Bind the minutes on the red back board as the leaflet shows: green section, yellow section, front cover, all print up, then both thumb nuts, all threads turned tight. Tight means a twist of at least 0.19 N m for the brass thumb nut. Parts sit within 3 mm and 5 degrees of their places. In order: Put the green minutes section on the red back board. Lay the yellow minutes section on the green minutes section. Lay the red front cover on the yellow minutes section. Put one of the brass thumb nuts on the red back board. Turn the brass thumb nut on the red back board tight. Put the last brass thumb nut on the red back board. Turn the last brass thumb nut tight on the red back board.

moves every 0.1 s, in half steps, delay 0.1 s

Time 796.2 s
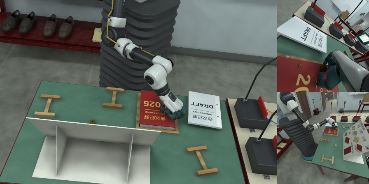C542 R562748485498600499597501474017t517525606i517569607m506543574r490540566l479539560e495695553

R504498502503400497500i500498500
R504500502502408499500t500498500
R503498503503422500500t499500499i500496498m500500499r500500499l500500499
R501498504503470500500t499503498i501493497m500500497r500500497l500500497
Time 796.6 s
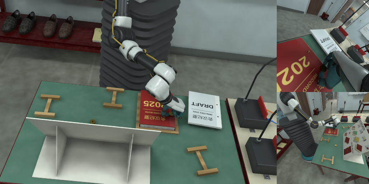C542 R563748485500600499592501540014t518527606i517568608m506543574r490540566l479539559e508687541

R498500501501528502500t500505499l501500497
R494502502500572500500t500505498i501493497m500500497r500500497
R494500502500594500500m500500497r500500497l501501498
R495500504500602500500t502505499i501493498m500500497r500500497l500500498
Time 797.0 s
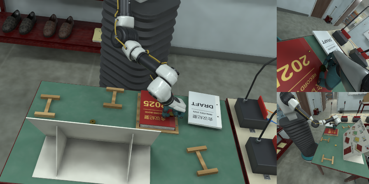C542 R563748485499600500598501518012t516528606i517567608m506543570r490540563l479539556e499692547

R497500503500602500500m500500497r500500497l500500498
R500500503499604498500t501505499m500500497r500500497l500500498
R498500501499604498500i501494498m500500497l500501498
R500500503497604500500m500500497r500501498l500501498
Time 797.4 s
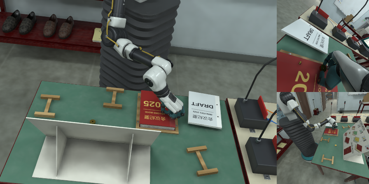C542 R562747485499600501586501449010t517529606i518564607m506543566r490540559l479540554e495699562

R500502503497606500500t501505498r500501498
R498502504498608501500m500501498l500501499
R498500504498612501500r499501499l500501499
R501502504498616501500
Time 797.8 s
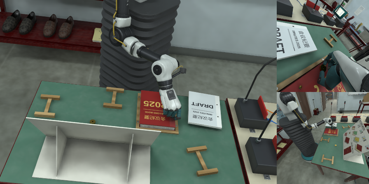C542 R562747485500600501529501404010t518530606i518564607m506544563r490541557l478541552e508703573

R501500504498618501500
R502500506498620501500t500505498r500501499
R503502503498618501500
R503502503498618501500
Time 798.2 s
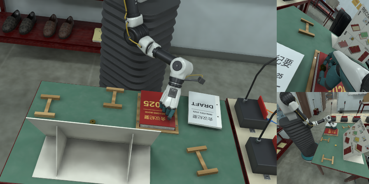C542 R562747486501600501449501414010t518530606i518564607m506544563r490542556l478541551e527698570

R503500503500616500500
R503500503500614500500r500501500
R503500503501600502500t500502499i500497499
R503500503501586502500t500499500i500501500r500499500
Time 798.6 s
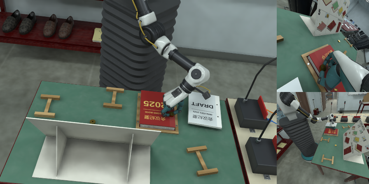C542 R562747486501600499403501477010t517530606i518564607m506544563r490543556l478541551e542684555

R501500502500558500500t500497500i500502500r500499500
R500500503t500495501i500504500
R500500503500506500500
Rt500498500m500500502r500500501l500499501
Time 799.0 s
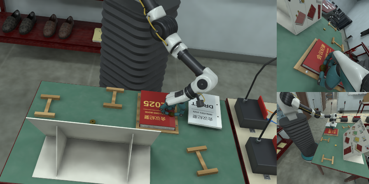C542 R562748487500600499401500511015t517526606i518567607m506544563r490542556l478541551e547675548

Rm500499504r500499502l500499502
R501502502502494499500m500500506r500499506l501497503
R500502500502470499500m500499507r500499505l501499505
R498500501500442500500m500500506l500499503
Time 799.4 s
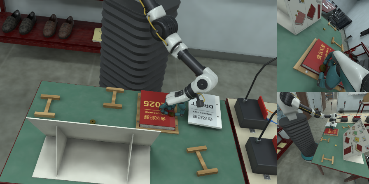C542 R563747486500600500400500508017t517525606i518569607m506544568r490541560l479539554e546677550

R495502504498416501500m500500504r500500502l500500502
R497502503499398498500i499500500r500500502l500500502
R497502503499388498500m500500501r500500502
R497500500497384500500m500500501r500500502l501500502
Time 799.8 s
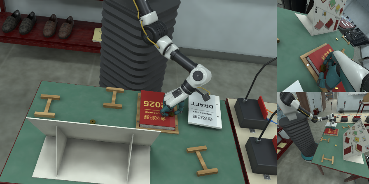C542 R562747486501600501414501449016t517525606i517569607m506544573r490541564l478539557e533694565

R497502500497384500500r500500502
R499502498498382501500l500500501
R499500498500384500500l500500501
R500500497499384498500
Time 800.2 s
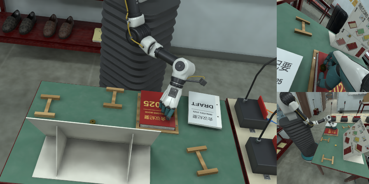C542 R562747486499600501479501402016t517525606i517569607m506544574r490541566l479539559e515702574

R502502499499384498500
R502502499499388498500t500505500i500496500
R503500500500392497500
R504500499500396497500i500496500
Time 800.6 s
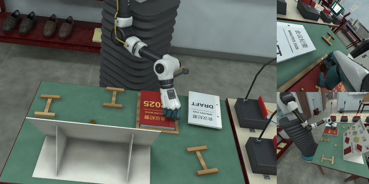C542 R562747485499600500556501417013t517527606i517567607m506544574r490541566l479539560e499702567

R506500500502404499500i500501500
R504500502502418499500
R501500502500460497500t500499499i500498499
R500500500500518497500t500501499i501495499m500500497r500500498l500501498
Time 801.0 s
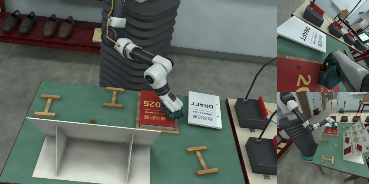C542 R562747485499600499594501465011t517529606i517567608m506544574r490541566l479539560e494697557

R498502501502564499500t500503498i501494498r500500497l501500497
R500502503502588499500m500500497l501500497
R498502504500600500500t501503499i501495498m500500497r500500497l501501497
R498502504500608500500t501504499i501494498m500500497r500500497l501500498
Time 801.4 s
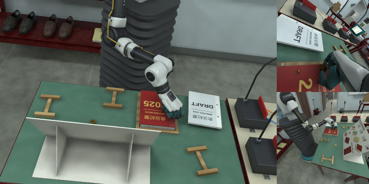C542 R562747485500600501569500428010t517529605i518565607m506544571r490541563l479539557e499702567

R498502504501612502500m500500497l500500498
R498502504500614503500t500504499m500500497r500500497l500500498
R500502506500616503500m500500497l500500498
R500502506500616503500m500500497r500501497l500501498
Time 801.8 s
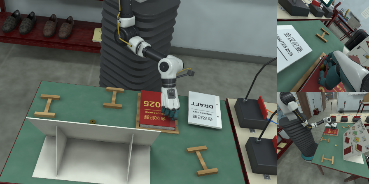C542 R562747486501600501497501400010t518530606i518565607m506544567r490540560l479540554e515702574

R500502506500618503500m500500497
R501502507500616503500
R502502506498616501500m500501498r499501498l500501499
R501502504500612500500
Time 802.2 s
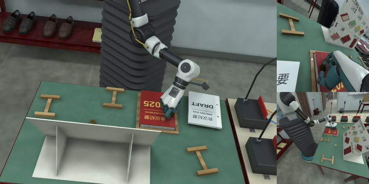C542 R562747486501600500425500434010t518530606i518564607m506544563r491541557l479540552e533694565

R503500503500608500500t500503499i500496499m500501500r500501499
R501500504501594502500t500501500i500499500m500499501r500500501
R501500504501572502500t500499500i500501500r501499501l500499501
R500502503500542500500t500496500i500504500
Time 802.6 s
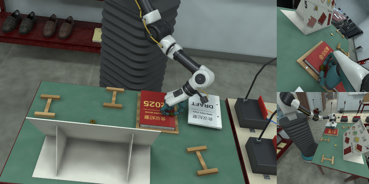C542 R562747487500600500400500499010t518529606i518565607m506544563r490542557l478541551e546678550

hold
hold
hold
R500500503500496500500m500500502r500500502l501500501
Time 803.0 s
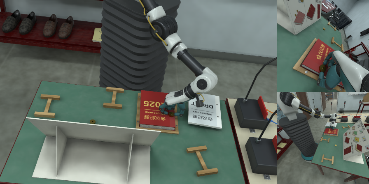C542 R562748487500600500401500511015t517525606i518568607m506544564r491541557l478540552e547675548

R500500503500476500500m500500503
R500500503500450500500m500500505r499499504l500500503
R498502501500422500500m500500505r499500503l500500503
R497502500500406500500i499501500m500500506r499500504l500500503
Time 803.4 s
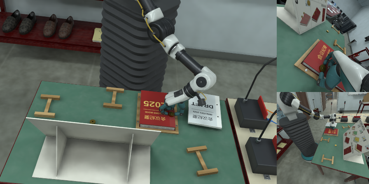C542 R562747487500600500401500488015t518525606i518568607m506543568r490540560l479540554e541685556

R496502501500398500500t499499500m500500505r500501503l500500503
R497500500499396498500r500500502l500500502
R499500498499394498500r500500502
R499500498497394500500l500500501
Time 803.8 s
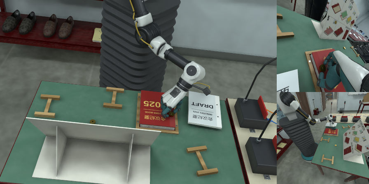C542 R562747486501600501434501425017t517525606i517569607m506543573r490541564l478540558e526698570

R499502498497396500500
R500502497499396498500m500500501r500499501
R503502497500396500500l501499501
R503500497500394500500
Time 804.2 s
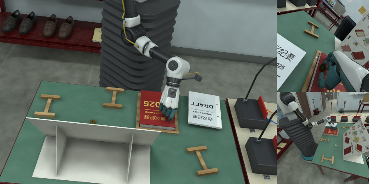C542 R561747485500600501502501400017t517524606i517569607m506543574r490540565l478540558e510703573

R503500497500396497500
R503500497500396497500t501505500i501496500
R504502499502398499500
R504502499502400499500i501495500
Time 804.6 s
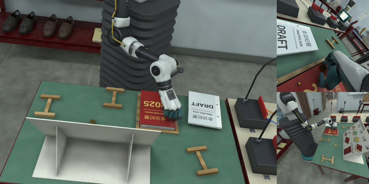C542 R562747485499600500569501427014t517527606i517567607m506543574r490540566l479539559e497700564

R506500500503412497500i499500500
R503500500503432497500t500498500i500499500
R501500502503480497500t499500499i500497499m500500498r500501499l500500499
R498500501502530499500t500503498i501495498m500500497r500500497l500500497
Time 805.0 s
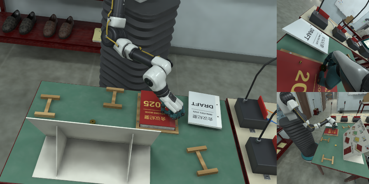C542 R562747485499600500597501475012t518528606i517566608m506543574r490540566l479539559e494696555

R498502504502570499500t500504498i501495498m500500497
R498502504500590500500t501505499i501494498m500500497r500500497l501501497
R498502504500600500500m500500497r500500497l501501498
R498502504500604500500i501493498m500500497r500500497l501501498
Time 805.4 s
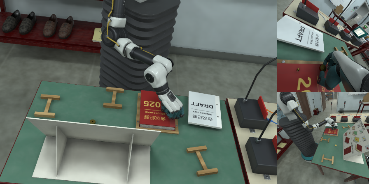C542 R562747485500600501573500432010t517529606i518565607m506544570r490540562l479540556e498701566

R498502504498606501500m500500497r500500497l500500498
R498502504500606503500m500500497r500500497l500500498
R498502504500606503500t500505498m500500497l500500498
R501502504500608503500m500500497r500501498l500501498
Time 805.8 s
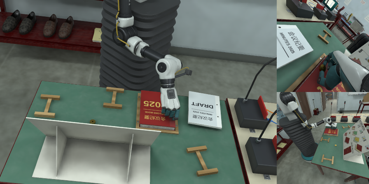C542 R561747485501600501508501400010t518529606i518564608m506544566r490540559l479540553e513703574

R501502504498606501500
R501502504500604500500
R501502504500604500500m500501499r499501499l500501499
R503502503501606502500
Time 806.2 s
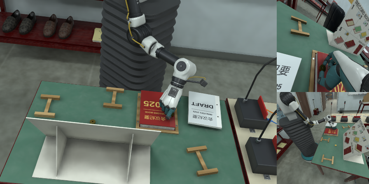C542 R562747486501600500438501422010t518529606i518564608m506544564r490541557l479541551e529697568

R503502503501606502500
R501502502501602502500t500504498i500495498r500501499
R501502502500592500500t500502499i500498499
R501502502500574500500t500499500i500501500r500500501
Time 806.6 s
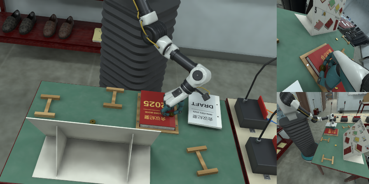C542 R562747486500600500401500483010t517529606i518564608m506545563r490542556l478542551e543682554

R500500503500546500500t500497501i500503500r500499501
Rt500495501i500504500
R498502501502504499500t500496500
hold
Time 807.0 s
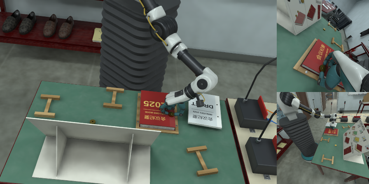C542 R562747487500600500401500511016t517525607i518567608m506545563r490541557l478542551e547675548

R501500502t500500499m500499504r500500502l501498502
Rm500499505r500500503
Rm500499506r500499504l501498503
R501500502499490498500m500500505r500499504l500499504
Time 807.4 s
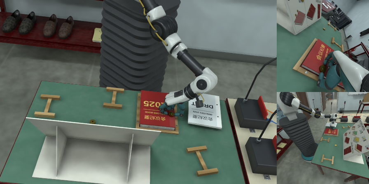C542 R562747487500600500401500511016t517525606i518568608m506543567r490541559l479540553e547675548

R500502500499464498500m500500505r500500504
R498502501500436500500r500501503
R497502503498410501500m500500502r500500502l500500502
R497502503498394501500i499501500m500500501r500500502
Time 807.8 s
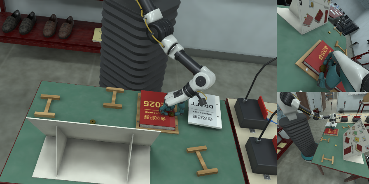C542 R562747486501600500402501480016t517525606i518568607m506543573r490541564l479539556e540687558

R497502503500386500500r500500502l500500502
R499500498499384498500
R499502498499384498500l501500502
R499502498497382500500
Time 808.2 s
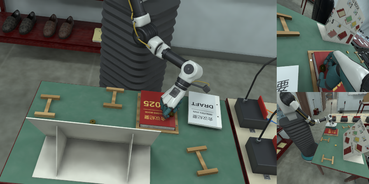C542 R562747486500600501446501416017t517525606i517569607m506543574r490540566l478539559e523700571

R502502499499382498500
R502502499499384498500
R503500497499388498500
R503500497499390498500
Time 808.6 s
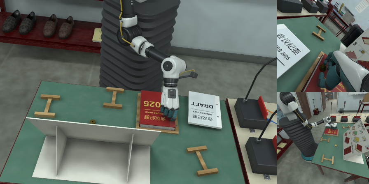C542 R561747486499600501525501403017t517525606i517569607m506543574r490540566l479539560e505703572

R504500499500394497500
R504502499500396497500m500500501
R506500500502398499500
R506500500502398499500
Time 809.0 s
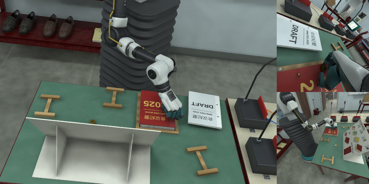C542 R562748485499600499584501446017t517525606i517569607m506543574r490540566l479539560e495698560

R506500500503398497500t501505500i501496500
R504500499503396497500
R503498500502400499500i500501500
R504498502502412499500t500498500i500499500
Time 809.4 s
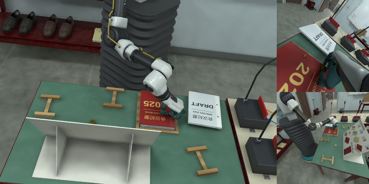C542 R563748485499600499599501515013t518528606i518568608m506543575r490540566l479539560e501690545

R504498505503434500500t499500499i501495498m500500498r500500499l500500499
R503500503503486500500t499503498i501492497m500500497r500500497l500500497
R497500503501536502500t499505498i501492497m500500497
R493500501500576500500t500506498m500500497r500500497l501500497
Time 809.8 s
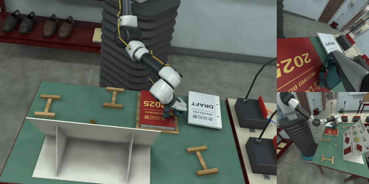C542 R564748485499600500590501543014t517526606i517568608m506543572r490540564l479539558e506688542

R493500501500596500500m500500497r500500497l501501498
R496500501500604500500t502505499m500500497r500500497l501501498
R497500503499604498500m500500497r500500497l500500498
R498500504499602498500t502504499i501495499m500500497r500500497l500500498
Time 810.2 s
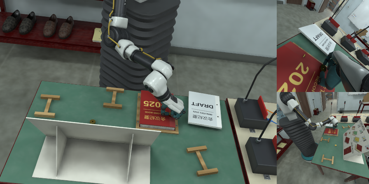C542 R562748485499600501598501479010t516529605i518565607m506543569r490540561l479540555e494696555

R500500506499602498500m500500497l500500498
R501500504499604498500t501505498i501494498m500500497r500501498l500501498
R501500504498606501500i501493498
R501500504498606501500m500501498r499501498l500501499
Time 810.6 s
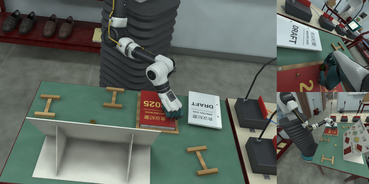C542 R562748485500600501560501420009t517530606i518565607m506543565r491541558l479541552e501702569

R501500504498606501500
R501502504498606501500
R501502504498608501500m500501499r500502499l500501499
R504502505498606501500
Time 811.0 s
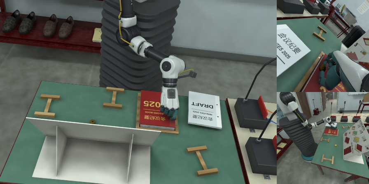C542 R561747486500600501490501400010t517530606i518564608m506544563r490541556l478541552e517702573

R504500505498606501500t501504499i501495498
R503500503498592501500t500502499i500498499r500499500l500499500
R503500503498574501500t500499500i500501500m500499501l500499501
R501500502498546501500t500497501i500503500
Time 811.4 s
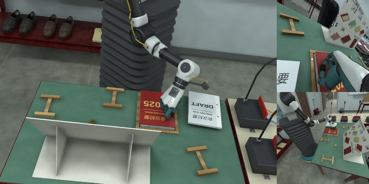C542 R562747486501600500430501429010t517530606i518565608m506545563r490542556l478542551e531696567

Rt500496500i500504500
hold
Rm500500501r500499501l501500501
Rt500499500m500499505r500499502l500500503
